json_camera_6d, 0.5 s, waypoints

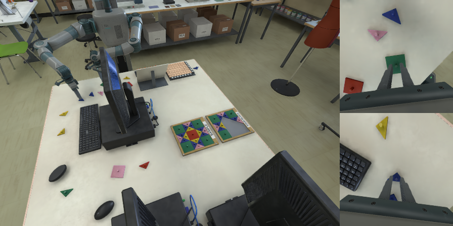R -774 -138 1330, 0 65 76, -69 -55 46, 26. L -615 -299 1469, 0 65 76, -91 -32 27, 26. Base. Camera 959, 0 -65 -76
{"right": {"position": [-0.774, -0.138, 1.330], "rotation": [-0.721, 0.528, -0.448, -0.693, -0.552, 0.465], "gripper": 0.026}, "left": {"position": [-0.615, -0.299, 1.469], "rotation": [-0.424, 0.689, -0.587, -0.906, -0.324, 0.273], "gripper": 0.026}, "base": [0.000, 0.000, 0.000]}

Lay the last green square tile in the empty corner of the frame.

{"right": {"position": [-0.774, -0.129, 1.340], "rotation": [-0.721, 0.527, -0.449, -0.693, -0.551, 0.465], "gripper": 0.026}, "left": {"position": [-0.615, -0.291, 1.479], "rotation": [-0.423, 0.688, -0.589, -0.906, -0.323, 0.274], "gripper": 0.025}, "base": [0.000, 0.000, 0.000]}
